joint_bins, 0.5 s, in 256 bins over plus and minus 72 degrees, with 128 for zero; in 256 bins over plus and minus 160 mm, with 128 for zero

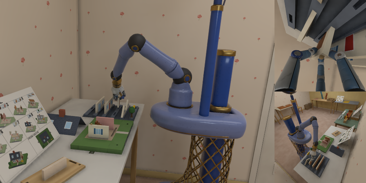R joints 151 -53 129 114 3 18 -13, 491 -234 80, 7 -62 -78, 99 11 0, 5, tips 0 -16 146, 6 5 144, -5 6 145. Torso joints 561. Base. Camera 157 1310 522, 12 -96 -24, -99 -14 5

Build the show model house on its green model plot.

103 139 124 152 119 104 120 14 128 128 128 129 127 129 127 126 128 128 128 128 128
